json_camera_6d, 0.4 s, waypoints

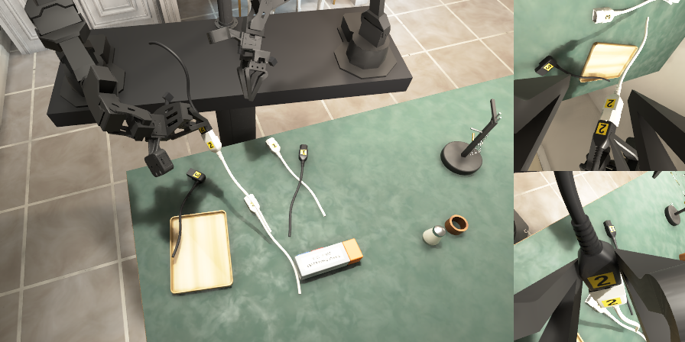R -129 -105 774, 69 -3 72, 70 -21 -68, 25. L -22 -186 818, -16 95 28, 25 32 -91, 46. Camera 1644, -1 -52 -85
{"right": {"position": [-0.129, -0.105, 0.774], "rotation": [-0.169, -0.978, 0.121, 0.702, -0.206, -0.682], "gripper": 0.025}, "left": {"position": [-0.022, -0.186, 0.818], "rotation": [0.955, 0.075, 0.288, 0.251, 0.316, -0.915], "gripper": 0.046}}

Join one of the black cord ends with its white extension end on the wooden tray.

{"right": {"position": [-0.139, -0.014, 0.788], "rotation": [-0.031, -0.831, 0.555, 0.867, -0.299, -0.398], "gripper": 0.020}, "left": {"position": [-0.021, -0.136, 0.822], "rotation": [0.986, 0.169, -0.002, -0.058, 0.330, -0.942], "gripper": 0.046}}
